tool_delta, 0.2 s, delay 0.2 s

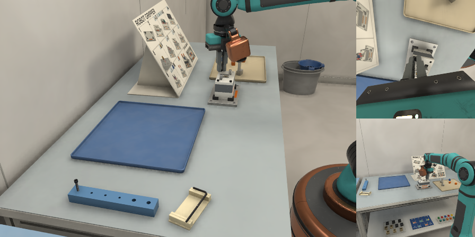R 147 408 1105, 0 100 0, 97 0 22, 7. Camera 495, -1 48 87, 100 2 0

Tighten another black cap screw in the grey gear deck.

R500500499500500615493
